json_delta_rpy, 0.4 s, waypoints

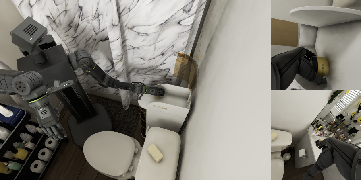R 521 23 1297, 0 0 -100, 100 0 0, 81, tips 13 -10 103, 18 89 104, 3 90 105, -11 90 102, -24 88 86. L 334 628 823, -25 60 -76, -79 -58 -20, 69, tips 12 -1 105, 17 -82 106, 4 -82 105, -11 -84 102, -24 -85 88. Camera 895 201 1894, -52 22 -83, 46 89 -5

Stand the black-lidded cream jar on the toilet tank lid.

{"right": {"position": {"x": 0.1, "y": 0.8, "z": -0.1}}, "left": {"position": {"x": 0.0, "y": 0.5, "z": -1.6}, "rotation": {"roll": 0.0, "pitch": -0.2, "yaw": -0.1}, "grip": 0.72, "thumb": {"thumb_x": -0.1, "thumb_y": -6.6, "thumb_z": -1.0}, "index": {"index_x": 0.0, "index_y": 9.0, "index_z": -1.0}, "middle": {"middle_x": 0.0, "middle_y": 10.5, "middle_z": 0.0}, "ring": {"ring_x": 0.0, "ring_y": 12.0, "ring_z": 0.0}, "little": {"little_x": 0.7, "little_y": 8.8, "little_z": 3.8}}}
